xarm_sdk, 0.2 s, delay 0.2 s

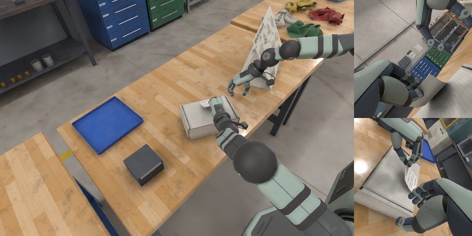R 581 -175 153, -1 -1 -100, 80 61 -1, 39, tips 13 13 104, 17 65 105, 3 64 105, -11 65 102. L 629 -63 143, 57 -42 -70, -57 42 -71, 0, tips 12 -33 104, 19 -42 105, 6 -41 104, -9 -36 47. Base. Camera 288 486 814, 47 -44 -76, -74 -67 -7
right.set_servo_cartesian([581.2, -175.0, 153.2, -179.3, -0.1, 127.2])
right.set_gripper_position(406)
right.move_thumb(12.7, 13.3, 104.4)
right.move_index(17.4, 64.6, 104.9)
right.move_middle(3.1, 64.2, 105.1)
right.move_ring(-10.6, 64.6, 102.3)
left.set_servo_cartesian([628.8, -63.5, 143.1, -134.8, -0.1, -126.6])
left.set_gripper_position(0)
left.move_thumb(12.1, -32.9, 103.6)
left.move_index(18.9, -41.5, 104.5)
left.move_middle(5.8, -41.2, 104.4)
left.move_ring(-8.6, -35.9, 47.1)
base.move(0.0, 0.0, 0.0)

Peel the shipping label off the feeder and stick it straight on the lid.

right.set_servo_cartesian([631.9, -138.9, 137.5, -179.4, 0.4, 125.4])
right.set_gripper_position(356)
right.move_thumb(12.7, 15.4, 103.9)
right.move_index(17.4, 63.4, 105.9)
right.move_middle(3.0, 63.1, 105.1)
right.move_ring(-10.6, 63.8, 102.3)
left.set_servo_cartesian([614.3, -54.0, 114.7, -134.9, -0.2, -126.6])
left.move_thumb(14.2, -47.1, 97.8)
left.move_index(17.4, -35.1, 101.7)
left.move_middle(4.6, -34.6, 101.1)
left.move_ring(-8.6, -36.0, 47.1)
base.move(0.1, 0.2, 0.0)
